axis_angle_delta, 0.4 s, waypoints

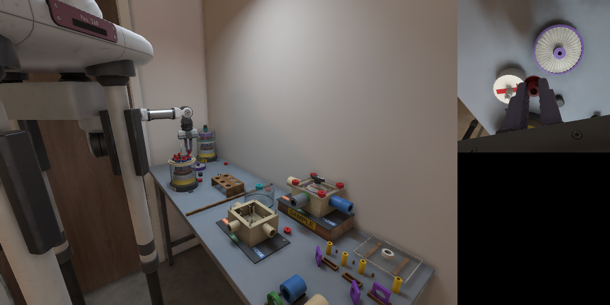R 786 -82 133, 0 0 -100, 48 -88 0, 14. Base. Camera -359 -486 491, 94 13 -31, 13 -99 -2

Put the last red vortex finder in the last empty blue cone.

position: -11.4 -3.0 5.7; rotation: 0.01 0.09 1.00 3.0; gripper: 1.0
